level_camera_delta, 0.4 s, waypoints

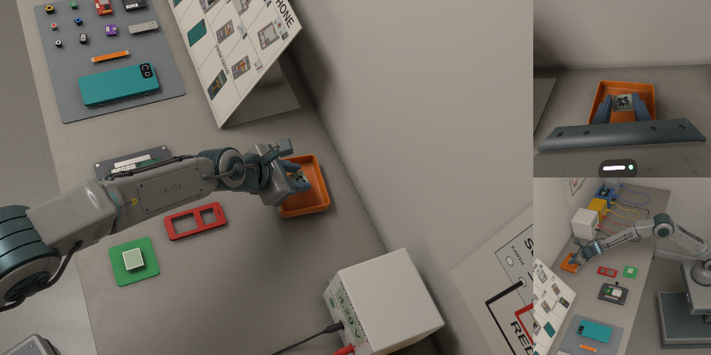R 150 924 504, 70 64 31, 41 -1 -91, 35. Base. Camera 975, 8 88 48, 100 -9 0

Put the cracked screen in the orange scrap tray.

R500507500501500500494 B500500500
